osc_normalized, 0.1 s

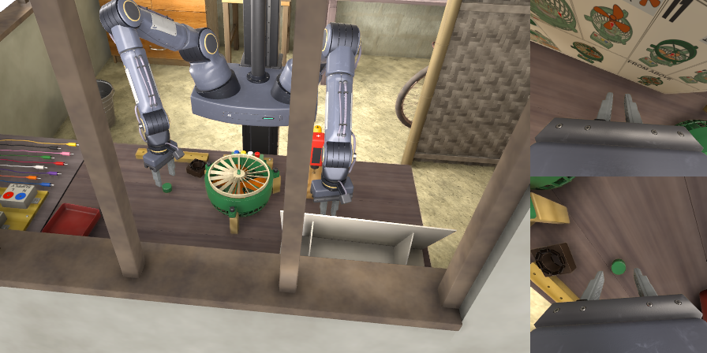R 454 -251 58, 0 0 -100, 89 -45 0, 54. L 583 278 92, 0 0 -100, 26 -97 0, 20. Base. Camera 1511 174 1085, -73 -7 -68, -10 99 1

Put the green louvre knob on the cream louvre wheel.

[-0.001, -0.003, -0.060, 0.000, 0.000, 0.000, 0.02, 0.000, 0.000, 0.000, 0.000, 0.000, 0.000, 0.63, 0.000, 0.000, 0.000]
